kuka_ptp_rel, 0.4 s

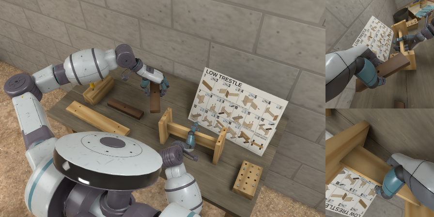R joints 41 10 -42 125 156 78 38, 676 20 98, 98 8 16, 16 2 -99, 25, tips 21 29 149, 30 82 152, 6 66 151. L joints 116 67 -82 110 101 -59 -18, 687 254 219, 1 0 -100, -52 85 0, 41, tips 21 -27 153, 29 -88 154, 5 -88 154. Torso joints 407. Base. Camera -73 -300 1222, 53 36 -77, 51 -86 -4

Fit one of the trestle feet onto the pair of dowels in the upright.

R: PTP_REL {A1 -0.77, A2 0.12, A3 0.03, A4 -0.50, A5 -0.21, A6 -0.81, A7 0.29}
R: GRIP(9.6)
L: PTP_REL {A1 0.44, A2 -6.41, A3 1.99, A4 -0.15, A5 6.69, A6 -5.02, A7 -9.28}
L: GRIP(26.0)
SET_torso({t1 6.0})
